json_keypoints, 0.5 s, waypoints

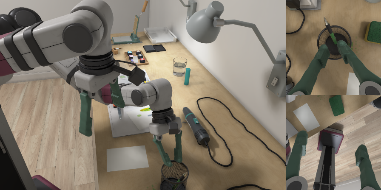R 522 76 341, 0 0 -100, 0 -100 0, 100. L 644 216 128, 44 -28 -86, -50 -87 3, 19. Camera 807 -214 666, -44 70 -56, 85 53 0
{"right": {"points": [521.8, 75.9, 461.1, 521.7, 135.9, 341.1, 521.8, 15.9, 341.1]}, "left": {"points": [591.6, 249.4, 230.8, 634.3, 199.3, 128.6, 653.7, 232.9, 127.6]}}

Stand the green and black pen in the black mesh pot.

{"right": {"points": [521.7, 75.8, 461.2, 521.7, 135.8, 341.2, 521.8, 15.8, 341.2]}, "left": {"points": [565.8, 267.2, 282.4, 608.0, 216.8, 180.1, 627.4, 250.4, 179.0]}}
